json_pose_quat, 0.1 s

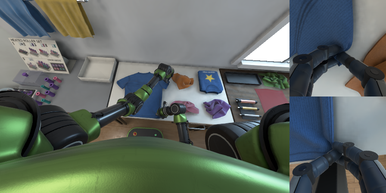R 277 -122 806, 0 0 -100, -7 -100 0, 0, tips 0 -2 144, 12 0 146, -12 0 146. L 610 -188 827, 0 -10 -99, 70 -71 7, 0, tips 0 7 146, 12 -5 147, -12 -6 147. Base. Head 3 66. Camera 92 2 1600, 41 2 -91, 5 -100 0
{"right": {"position": [0.277, -0.122, 0.806], "rotation": [0.001, -0.999, 0.033, 0.000], "gripper": 0.000, "thumb": [0.000, -0.002, 0.144], "index": [0.012, 0.000, 0.146], "middle": [-0.012, 0.000, 0.146]}, "left": {"position": [0.610, -0.188, 0.827], "rotation": [0.047, 0.924, 0.380, -0.019], "gripper": 0.000, "thumb": [0.000, 0.007, 0.146], "index": [0.012, -0.005, 0.147], "middle": [-0.012, -0.006, 0.147]}, "base": [0.000, 0.000, 0.000], "head": [0.049, 1.151]}

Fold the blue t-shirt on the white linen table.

{"right": {"position": [0.277, -0.122, 0.808], "rotation": [-0.003, -0.999, 0.033, 0.000], "thumb": [0.000, 0.019, 0.131], "index": [0.012, -0.019, 0.135], "middle": [-0.012, -0.019, 0.135]}, "left": {"position": [0.610, -0.188, 0.831], "rotation": [0.051, 0.922, 0.384, -0.020], "thumb": [0.000, -0.020, 0.130], "index": [0.012, 0.015, 0.136], "middle": [-0.012, 0.015, 0.136]}}
